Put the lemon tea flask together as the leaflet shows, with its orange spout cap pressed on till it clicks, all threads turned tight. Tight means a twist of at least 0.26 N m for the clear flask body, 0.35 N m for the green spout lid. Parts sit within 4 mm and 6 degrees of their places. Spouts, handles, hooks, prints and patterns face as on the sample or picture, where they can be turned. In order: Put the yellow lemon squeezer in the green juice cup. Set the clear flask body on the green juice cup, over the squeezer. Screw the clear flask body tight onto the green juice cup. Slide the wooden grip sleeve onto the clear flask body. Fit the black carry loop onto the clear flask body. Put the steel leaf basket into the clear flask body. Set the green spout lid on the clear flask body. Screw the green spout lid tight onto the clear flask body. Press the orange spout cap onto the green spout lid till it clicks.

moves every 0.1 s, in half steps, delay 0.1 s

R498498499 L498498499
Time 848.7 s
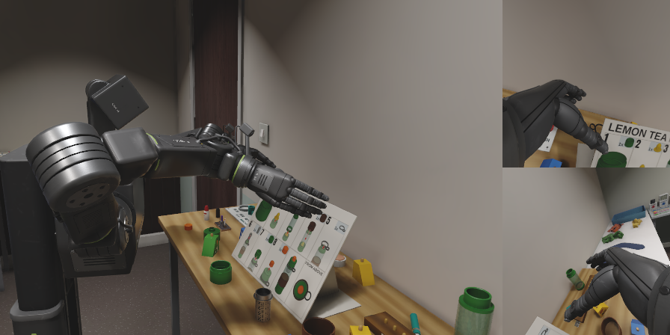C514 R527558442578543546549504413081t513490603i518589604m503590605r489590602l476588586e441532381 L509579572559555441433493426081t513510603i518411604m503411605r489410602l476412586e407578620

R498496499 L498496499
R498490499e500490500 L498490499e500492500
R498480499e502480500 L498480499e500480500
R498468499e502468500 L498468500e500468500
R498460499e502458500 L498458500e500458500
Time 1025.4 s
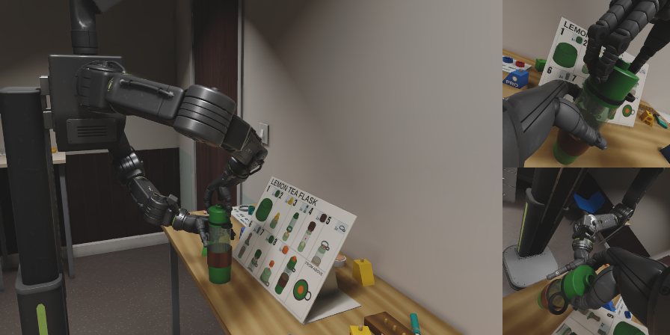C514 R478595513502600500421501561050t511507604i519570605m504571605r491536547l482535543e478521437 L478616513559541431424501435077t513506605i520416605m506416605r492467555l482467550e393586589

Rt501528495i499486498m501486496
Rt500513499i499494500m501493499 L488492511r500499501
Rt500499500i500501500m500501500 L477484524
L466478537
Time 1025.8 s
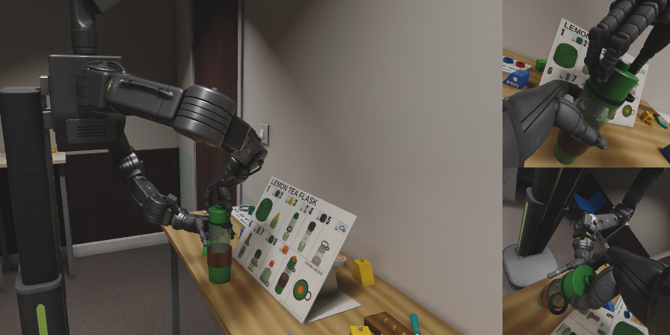C514 R478595513501600500421501561052t511506604i519571605m504571605r491536547l482535543e478521437 L477615514559541431424501435077t513506605i520416605m506416605r492466556l482467550e392586591

R496500501500502502500t500499500i500502500m500502500 L461474544e473494552
Rt500498500i500502500m500502500 L461474544e476492553
R498498500500502500500t500497500i500504500m500504500 L463474542
R498486500t501492500i500507500m500507500r500500503l500500501e502486500 L472482531
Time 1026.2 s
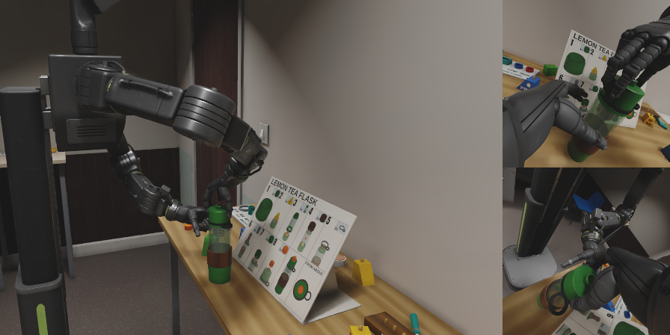C514 R478595513501600500421500562058t511504604i519574605m504574605r491536547l482535543e477521436 L470610522559541431424501435077t513506605i520416605m506416605r492466556l482467550e387585600

R496466501500498500500t501494500i500505500m501505500r500499503l500498505e499484496 L483488516
R496450501t501497500r500498506e499478496
R496444501t501501500r500499504l500499502e496480493 L496498501
R498456500r500500503l501500501e497486497
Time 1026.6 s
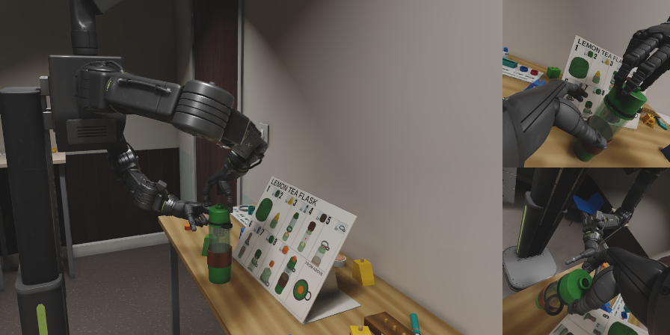C514 R478588513501600500421500561068t512498604i519579605m505579605r491534552l481533547e477518435 L469609524559541431424501435077t513506605i520416605m506416605r492466556l482467550e386585602

R496474501r500500502l501500501
Rl501499502
Rr500500502l500500501
Rl500500502
R498498500r500500501 Li500502501m500502501
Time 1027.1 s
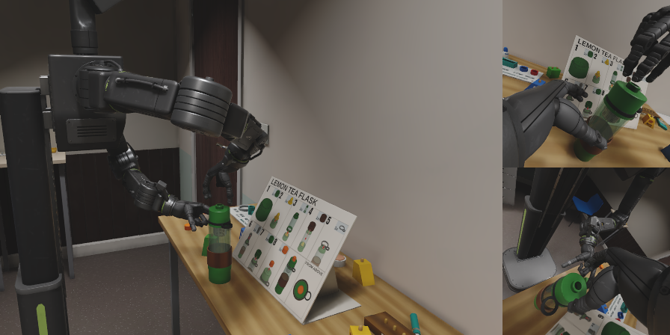C514 R478585513501600500421500561067t512499604i519579605m505579605r492534555l482533549e476517435 L469609524559541431424501435077t513506605i520416605m506416605r492466556l482467550e386584602

R498480500498510500500 L491504521505500503500t500494500i500508501m500507501
R499454502495524503500 L480510548512500509500t500489500i500513500m500513500
R500428498491542506500 L470516581520500516500e483474568
R500412492492554510500 L461522604525500521500t500491499i500509499m500510499e479464585
R502416473491562512500 L458526619528500524500t500492500m500505500e477454592
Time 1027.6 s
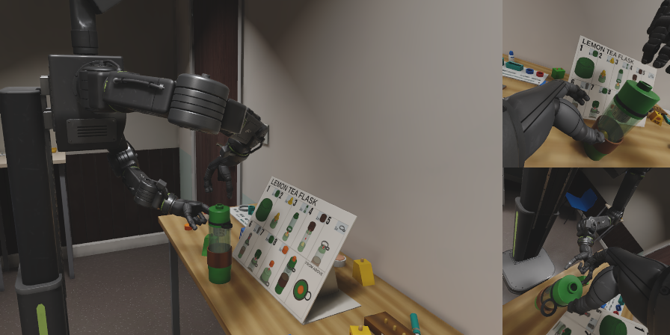C514 R478577512498600497432501573067t512499604i519579605m505579605r492534556l482533550e473514430 L466611533557550434424502435055t513496605i520429605m506428605r492466556l482467550e383581612

R505430452493566514500 L455528624529500526500t500496500i500504500m500504500e474450588
R512454427493568514500 L455530624531500528500t500499500i500501500m499500500e473444585
R515474406493568516500 L455530624531500528500t500492499i499505500m500504499r500500499l500500499e473442578
R517488391496566517500 L455530624531500528500t500498500i499500500m500501500l500500499e473440570
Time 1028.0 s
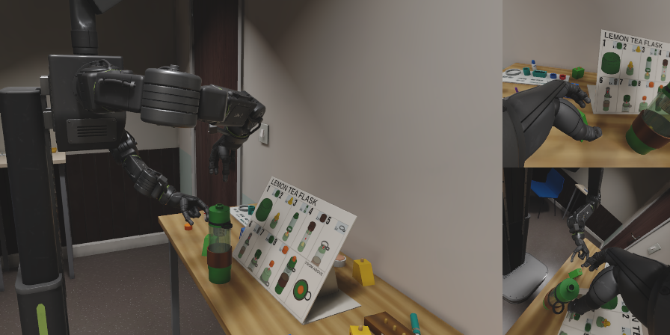C514 R480566503488599495466500594067t512499604i519579605m505579605r492534556l482533550e459513418 L458617555547569445423501436045t513490605i520433605m505432605r492466556l482467550e378571627

R519496382498566517500 L456530626531500528500t500493500i500504500m500504500e472440564
R519498380498566517500 L458530625531500528500t500502500i500498500m500499501l500500501e475440557
R518500378500568516500 L458530625531498528500l500500501e475440551
R518500378500568516500 L459528621531498526500e477444542
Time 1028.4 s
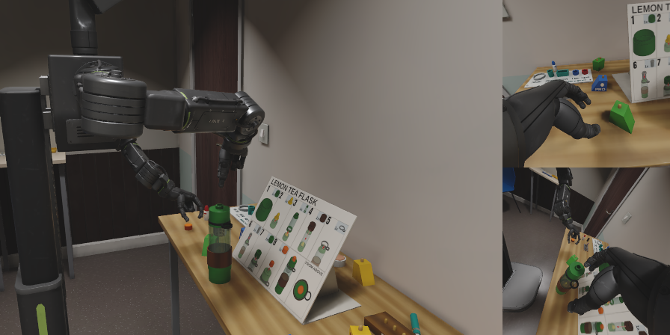C514 R483565480476597503511500599067t512499604i519579605m505579605r492534556l482533550e438516408 L449624580533586461423500436040t513487604i520434605m505434605r492466555l482467550e373561638

R520500376501566514500 L459528614529500526500e480450536
R518502377503566514500 L464526599526500523500e482460527
R518504378505566513500 L471520585523500519500e486468520
R514514388507568513500 L476516565518500514500e491476512
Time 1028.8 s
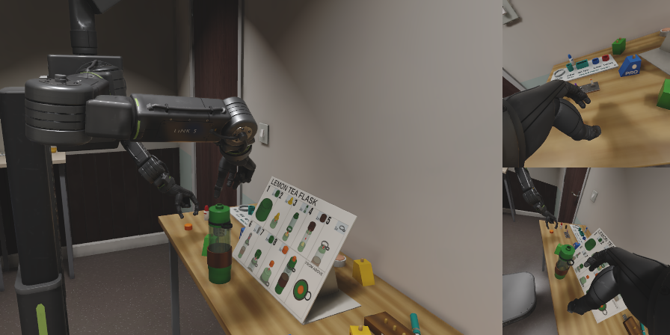C514 R486565462471595515545500589067t512499604i519579605m505579605r492534556l482533550e421517405 L443628597521594474423500436042t513488604i520433605m505433605r492466555l482467550e369553643

R513526400509568512500i501500500 L482510547513500511500
R508548422511566512500 L488506528
R506568445511564510500 L493504514
R501582469510560508500
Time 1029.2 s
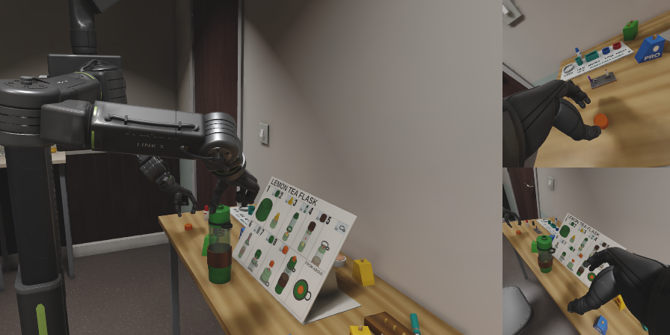C514 R489570446473591532577500564067t512499604i520579605m505579605r492534556l482533550e411518405 L440630605515597481423500436042t513488604i520433605m505433605r492466555l482467550e368550644

R498586484510554506500e468518503
R496578493507546504500
R495564497507538503500
R496542499504526501500
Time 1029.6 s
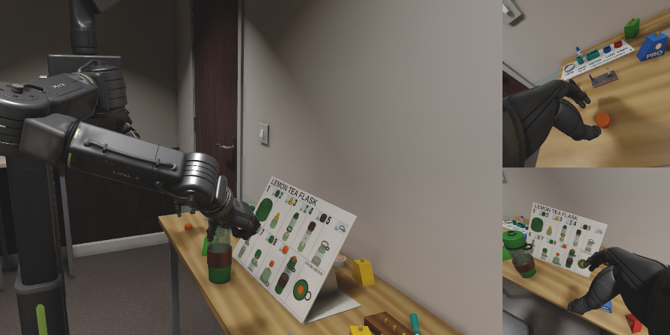C514 R489585443482587545593501536067t512499604i520579605m505579605r492534556l482533550e407521406 L440630605515597481423500436042t513488604i520433605m505433605r492466555l482467550e368551644

R496522501
hold
hold
hold
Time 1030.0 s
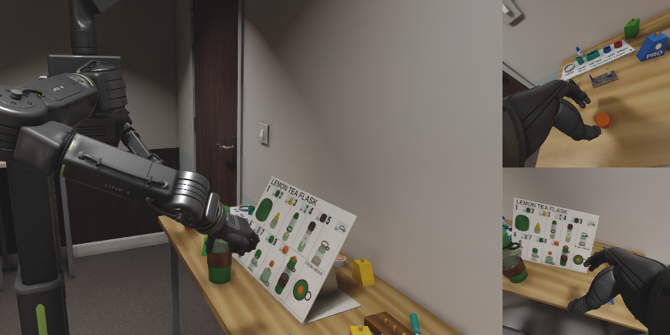C514 R489589443486587548596500528067t512499604i520579605m505579605r492534556l482533550e407521406 L440630605515597481423500436042t513488604i520433605m505433605r492466555l482467550e368551644

hold
L501516498502500500500
L504534493502498500500
L508546490
L508546490
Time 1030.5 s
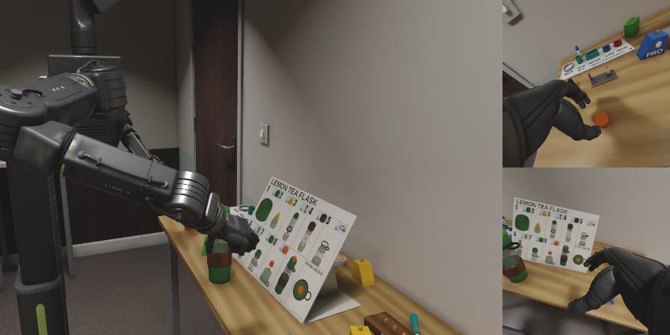C514 R489589443486587548596500528067t512499604i520579605m505579605r492534556l482533550e407521406 L441634604515597482424500435042t513488604i520433605m505433605r492466555l482467550e370554642

L507540494
L503532495
L501520498
hold
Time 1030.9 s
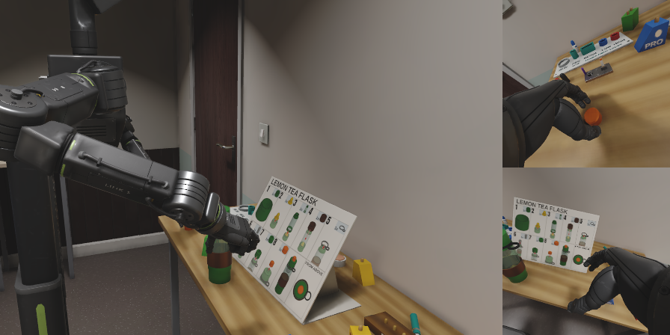C514 R489589443485587548596500529067t512499604i520579605m505579605r492534556l482533550e407521406 L442641603515597482424500435042t513488604i520433605m505433605r492466555l482467550e372558640

L498502500
hold
hold
Lt500495500i500505500m500505500
L498498500500502500500
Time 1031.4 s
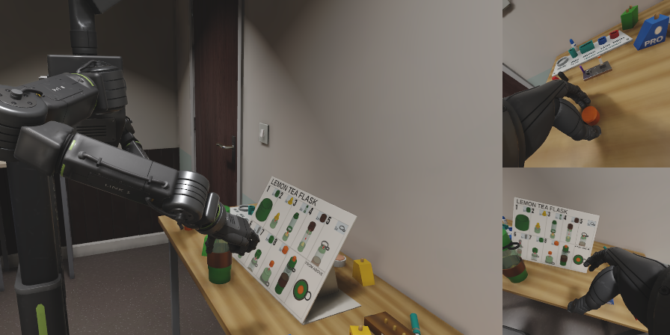C514 R489589443485587548596500529067t512499604i520579605m505579605r492534556l482533550e407521406 L442641603515597482424500435039t513486604i520435605m505436605r492466555l482467550e372558640

Lt500495500m500505500
Lt500496500i500504500m500505500
Lt500496500i500504500m500505500
L498500500500502500500t500496500i500504500m500505500
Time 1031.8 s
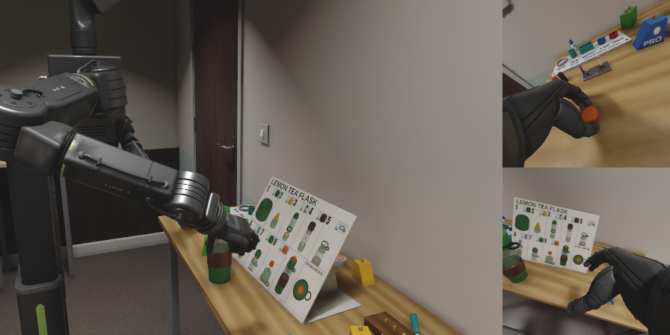C514 R489589443485587548596500529067t512499604i520579605m505579605r492534556l482533550e407521406 L442641603515597482423500436029t513482604i520440605m505441606r492466555l482467550e372558640

Lt500496500i500504500m500506500
Lt500499500i500504500m500501500
Lt500501500i500504500
L499496502t500499500i500499500m500502499
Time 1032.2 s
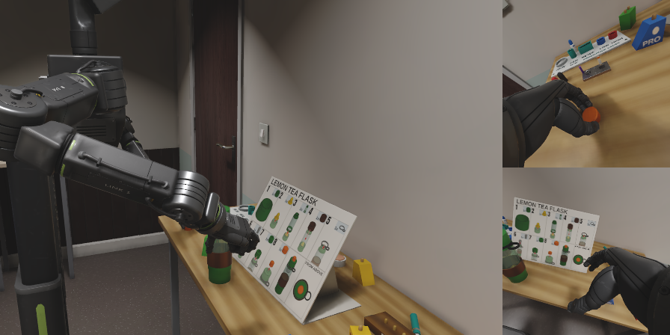C514 R489589443485587548596500529067t512499604i520579605m505579605r492534556l482533550e407521406 L442641603515597482423500436026t513482605i520443605m505443606r492466555l482467550e372558640

L500478500t500489498i500503499m500507498l500500499e502486510
L501452496t501479494i499507498m500510496r500500497l500500498e502476516
L507424484500508500500t502478493i499509497m499511496l501500498
L512404471500520500500t502479493i499510497l501500498
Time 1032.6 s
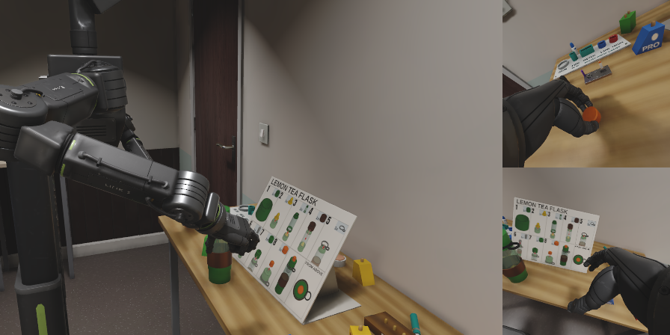C514 R489589443485587548596500529067t512499604i520579605m505579605r492534556l482533550e407521406 L443634602515597482422500437022t513479604i520444605m505444605r492466553l482467549e372554642

L517388457500530500500t502478493i499511497m499513495r500500498l501500498
L519380450500536500500t501478493i498512497r500500498
L521376448500538500500r500500498l500500498e522452524
L522378447500538500500r500500498l500500498e528452524
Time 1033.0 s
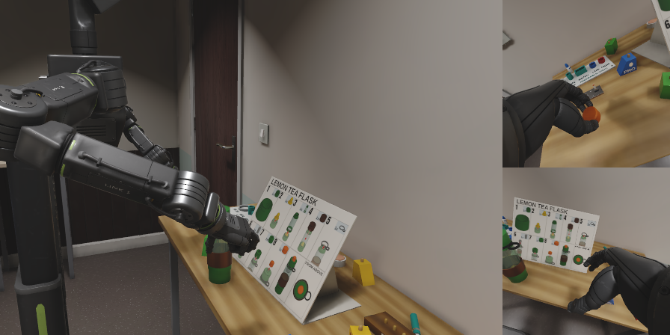C514 R489589443485587548596500529067t512499604i520579605m505579605r492534556l482533550e407521406 L446614594511597480412500453022t513479604i520444605m504445605r492466551l483467547e373547646

L522378445498538500500e535454518
L522378445498538500500t501477492r500500498l500500498e539456516
L522376445498540500500e544454514
L523380441500540500500e558456509
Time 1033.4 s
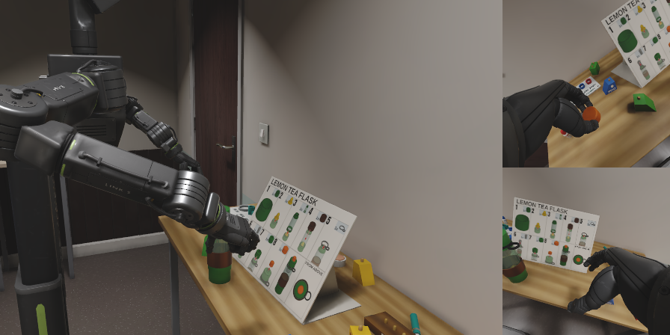C514 R489589443485587548596500529067t512499604i520579605m505579605r492534556l482533550e407521406 L450593584506597478403500475022t513479604i520444605m504445605r492466549l482467544e380539649

R498498500 L529392430500542500500r499499499l500499499e576464500
L533408414500542500500e599474485
L542436398498542500500e616488468
L545460385498542500500e624498452
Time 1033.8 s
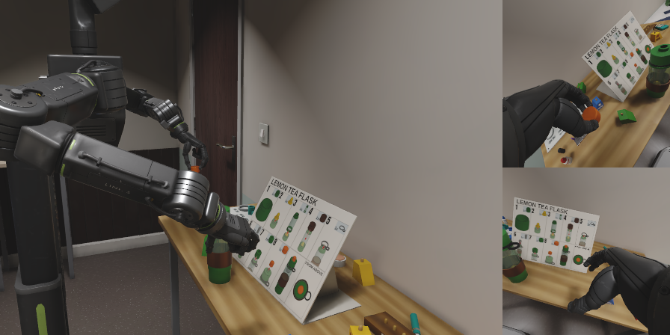C514 R489589443485587548596500529067t512499604i520579605m505579605r492534556l482533550e407521406 L456576570500597477400500500022t513479604i520444605m504445605r491465548l482466543e396534647

L549480377498540500500t500477492r500499499l500499499e625506437
L549492375500538498500e619508429
L549498375500538498500
L549500375500538498500
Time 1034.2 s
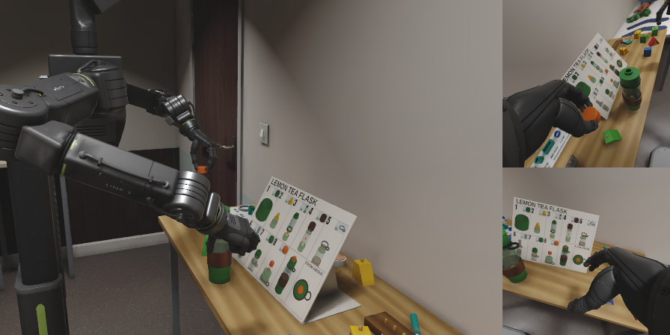C514 R489589443485587548596500529067t512499604i520579605m505579605r492534556l482533550e407521406 L465574549494597478403500524022t513479604i520444605m504445606r491464547l482465543e418535635

L551500375498538500500
L551500375498536499500
L546506382498536499500e573496402
L543514393498536499500
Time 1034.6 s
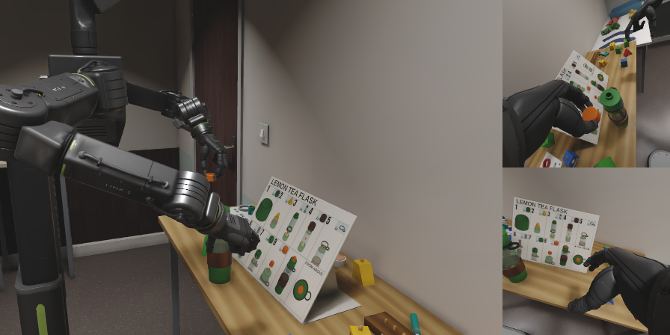C514 R489589443485587548596500529067t512499604i520579605m505579605r492534556l482533550e407521406 L473574527489597480411499546022t513479604i520444605m504445606r491464547l482465543e433535618

L534528416498532499500
L525538439498528499500
L512544464500522498500
L507538484500516498500
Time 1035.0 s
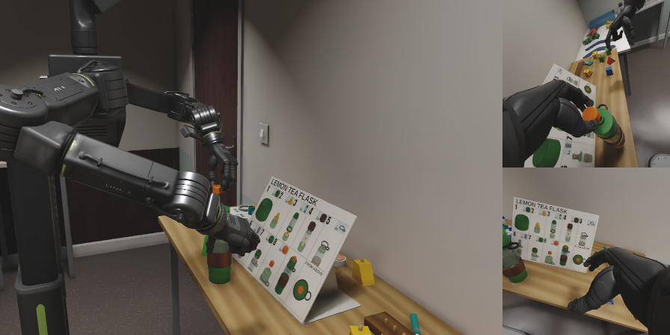C514 R489589443485587548596500529067t512499604i520579605m505579605r492534556l482533550e406521406 L478580514485597482421499561022t513479604i520444605m504445606r491464547l482465543e439536607

L501526496
hold
hold
hold
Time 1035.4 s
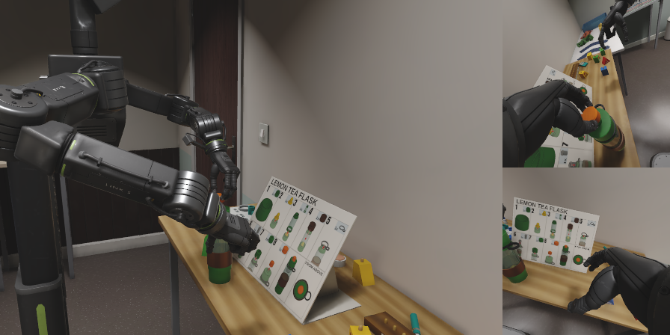C514 R489589443485587548596500529067t512499604i520579605m505579605r492534556l482533550e406521406 L479583513485597482423500564022t513479604i520444605m504445606r491464547l482465543e439538606

hold
L496502501501500494500
L496506501504500491500
L496512501506500490500
L496514501504500493500
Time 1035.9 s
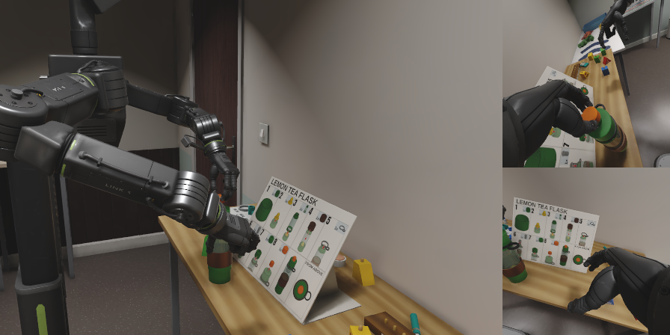C514 R489589443485587548596500529067t512499604i520579605m505579605r492534556l482533550e406521406 L479584513489598484423501564022t513479604i520444605m504445606r491464547l482465543e439538606

L496516501
L496516501
L497512503
hold
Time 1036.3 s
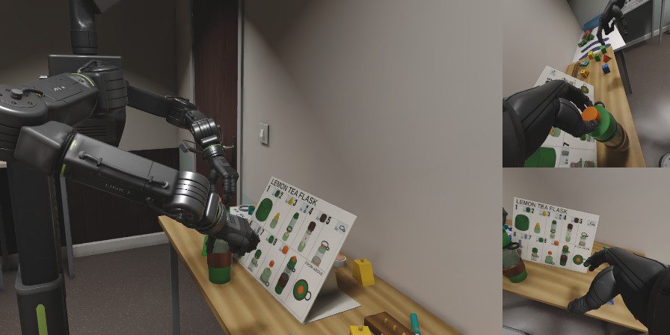C514 R489589443485587548596500529067t512499604i520579605m505579605r492534556l482533550e407521406 L479587513490598485423502564022t513479604i520444605m504445606r491464547l482465543e438540605

hold
hold
L498500500t502474490i498514495m500515493
L498504500t503468487i498517494m500518492
L498508500t502471488i498515494m500516492r500499500
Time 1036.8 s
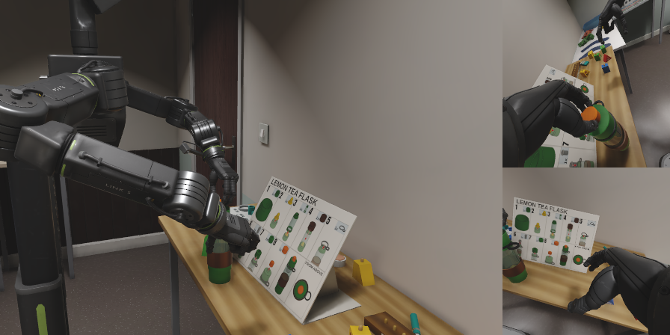C514 R489589443485587548596500529067t512499604i520579605m505579605r492534556l482533550e407521406 L479588513490598485423502564021t513479604i519444605m504445606r491464547l482465543e438540605

L496510501t501477492i499512496m500513494
L496512501t501476492
L496516501t502473490i498513496m500514494
L496520501t502469488i498514495m500516493
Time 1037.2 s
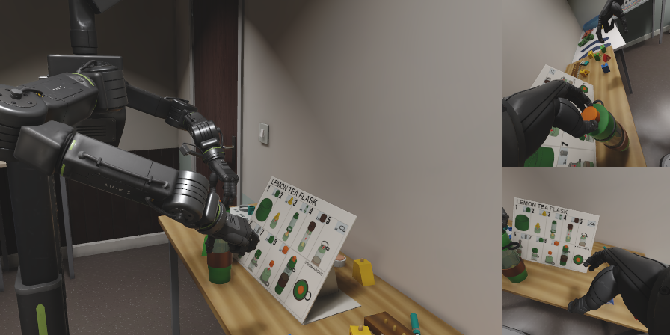C514 R489589443486587548596500529067t512499604i520579605m505579605r492534556l482533550e407521406 L479589513491598485423503564021t513479604i520445605m505445605r492464547l482465543e438541605

L496524501t503467485i498516494m500518492
L496528501t504466485i498515495m500517492
L496530501
L496532501
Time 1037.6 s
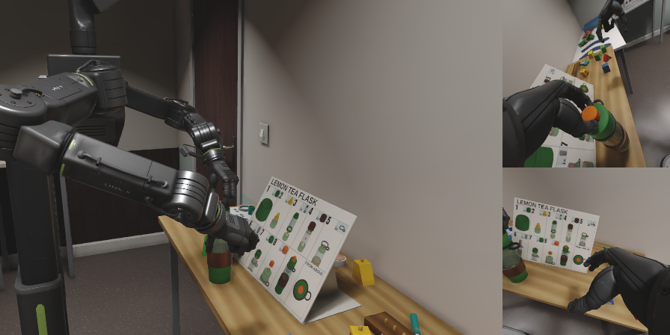C514 R489588444486587548596500529067t512499604i520579605m505579605r492534556l482533550e407521406 L479589513491598484423503564021t513479604i521445605m506445604r492464547l482465543e438542605

L496532501
hold
L500500500500500500500
hold
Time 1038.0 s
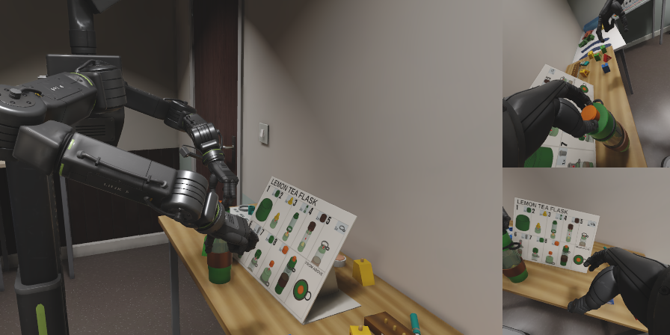C514 R489589444486587548596500529067t512499604i520579605m505579605r492534556l482533550e407521406 L479589513491598484423503564021t513478604i521445605m506444605r492464547l482465543e438542605

hold
hold
hold
hold
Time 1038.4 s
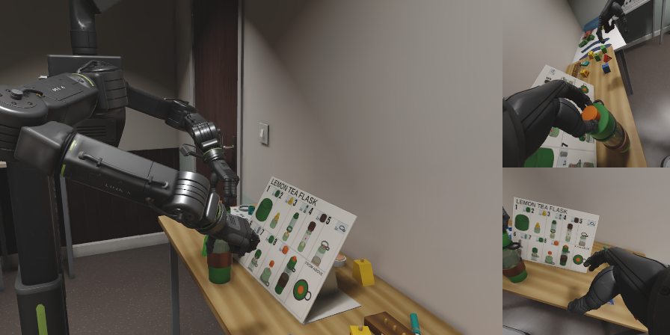C514 R489589443485587548596500529067t512499604i520579605m505579605r492534556l482533550e407521406 L479589513491598484423503564021t513478604i521444605m506444605r492464547l482465543e438542605

L496506501
hold
L498500500
hold
hold
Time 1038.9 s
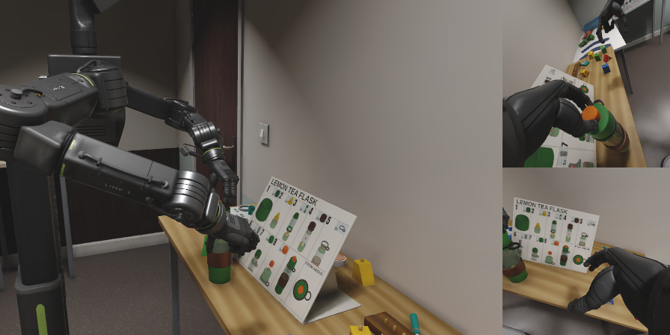C514 R489589443485587548596500529067t512499604i520579605m505579605r492534556l482533550e407521406 L479589513491598484423503564021t513478604i521444605m506444605r492464547l482465543e438541605

hold
hold
L496498501
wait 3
L496504501t502479493i498510497m499512495
L494506501502502500500t500496499i500502499m500502499
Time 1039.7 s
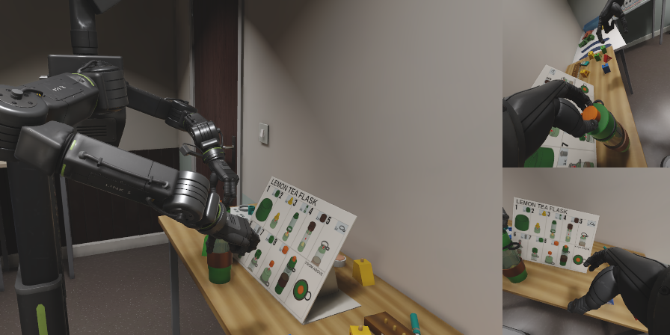C514 R489589443485587548596500529067t512499604i520579605m505579605r492534556l482533550e407521406 L479589513491598484423503564022t513478604i521444605m506444605r492464547l482465543e438541605

L494508501t500501500i500499500m500499500
Lt500501500i500498500m500498500
Lt500501500i500498500m500498500
L498500500t500502500i500497500m500497500
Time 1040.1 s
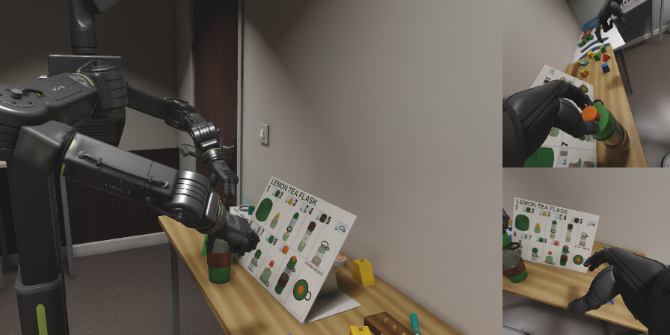C514 R489589443485587548596500529067t512499604i520579605m505579605r492534556l482533550e407521406 L479589513491599485424503565026t513481604i521442605m506443605r492464547l482465543e438542605

L496482501t500507500i500493500m500492500r500501502l500501502
L494460501499498502500t499509500i499492500m500491500
L484440504493498506500t499507500r500502505l500502505
L475432506486500511500t500503500m500497500r500501503l500500503
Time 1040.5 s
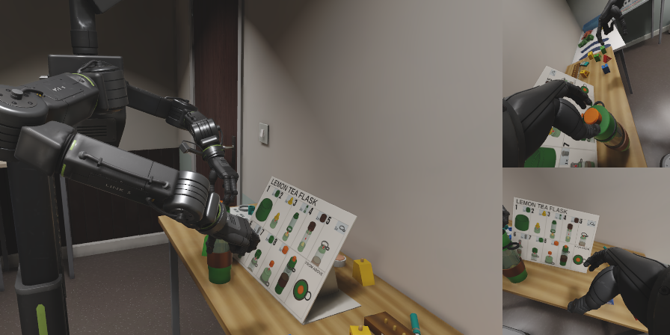C514 R489589443485587548596500529067t512499604i520579605m505579605r492534556l482533550e406521406 L478584513490598484423502564042t513488604i520434605m506434605r492465549l482466545e438539606

L463430509479500517500t500500501l501500502
L457436508474502521500t500499500r500500502l501500501
L457442508474502521500t500499500l500500501
L461450507478502520500l500500501
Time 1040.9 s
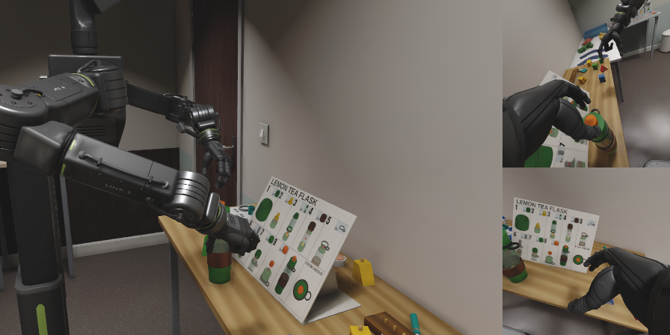C514 R489589443485587548596500529067t512499604i520579605m505579605r492534556l482533550e406521406 L472573514479594471423503564042t513488604i520433605m506433605r492466553l482467547e436538612

L466458506481500517500r500500502l500500501
L474468504485500514500l500500501e492496516
L482480502l500500501
L490490502r500500501l500500501
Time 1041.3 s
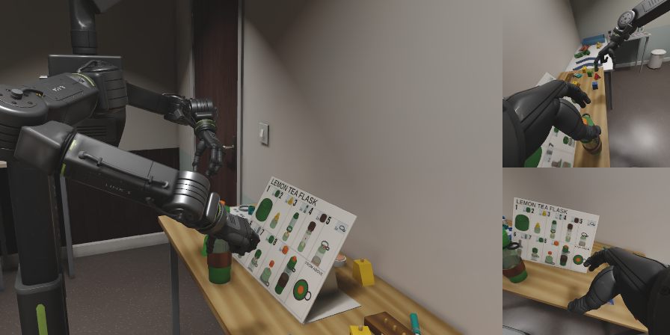C514 R489589443485587548596500529067t512499604i520579605m505579605r492534556l482533550e407521406 L467566514472588462423503564042t513488604i520433605m506433605r492466554l482467549e434538616

hold
Lr500501501
Ll501500501
hold
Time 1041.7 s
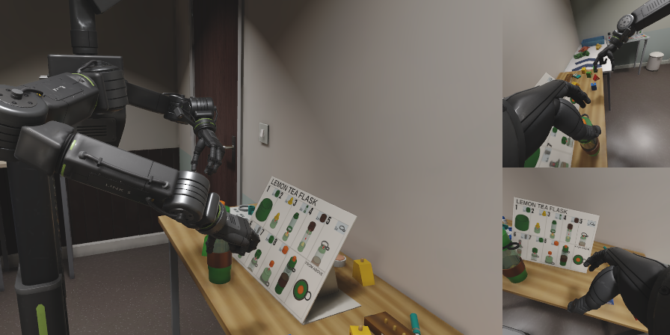C514 R489589443485587548596500529067t512499604i520579605m505579605r492534556l482533550e407521406 L467566514471588462423502564042t513488604i520433605m506433605r492466555l482467549e434537616

hold
hold
hold
hold
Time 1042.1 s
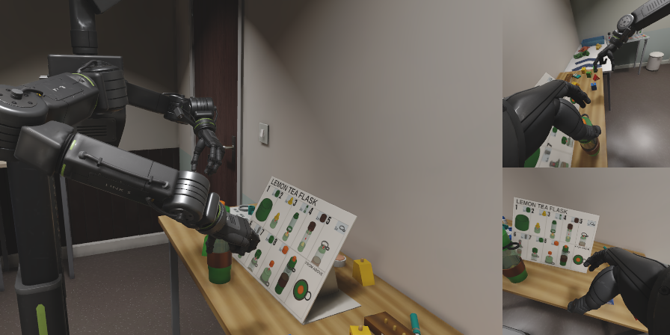C514 R489589443485587548596500529067t512499604i520579605m505579605r492534556l482533550e407521406 L467566514471588462423502564042t513488604i520433605m506433605r492467556l482467550e434537616

done
